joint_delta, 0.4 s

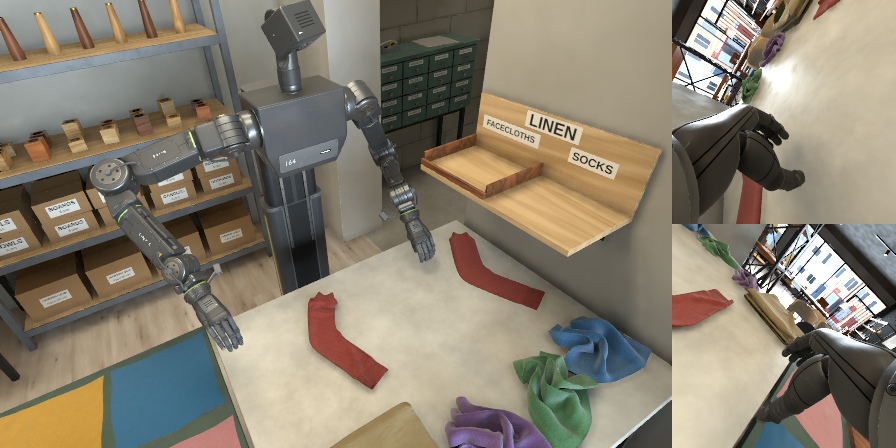R joints -51 83 16 112 31 -10 44, 432 -398 137, 25 7 -97, 93 25 26, 71, tips 12 -3 105, 18 81 105, 3 81 105, -10 81 103, -23 79 90. L joints -26 30 -10 125 2 -52 14, 364 237 45, 14 15 -98, -96 25 -10, 44, tips 12 -11 104, 17 -67 105, 3 -68 105, -11 -68 102, -23 -70 92. Torso joints 781. Base. Camera 1139 -428 907, -73 35 -58, 48 87 -8

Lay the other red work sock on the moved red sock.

R500500500500500500500501t500500500i500500500m500500500r500500500l500501499 L455618564465614575478501t500500500i500500500m500500500r500500500l500501500 B500500500
